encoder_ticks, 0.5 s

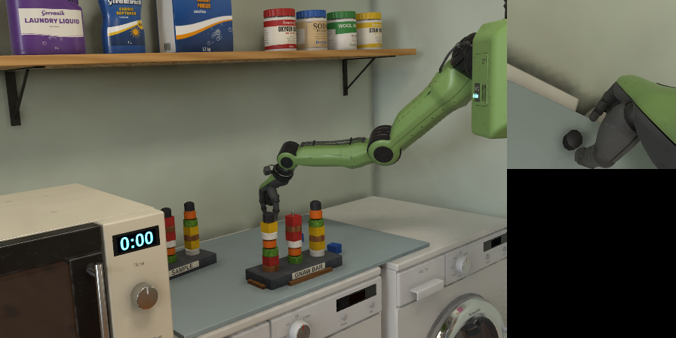R joints 34 32 50 -61 46, 586 -537 69, 0 0 -100, 51 -86 0, 28, tips 15 17 125, 15 76 126, 6 44 74, -10 40 66. Torso joints 824. Base. Camera 587 1205 508, 3 -99 -17, -100 -2 -5
2440,2408,2617,1350,2574,28,15,17,125,15,76,126,6,44,74,-10,40,66,824,0,0,2048

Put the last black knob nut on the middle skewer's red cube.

2461,2390,2507,1462,2526,15,15,26,125,15,66,126,6,44,74,-10,40,65,824,0,0,2048
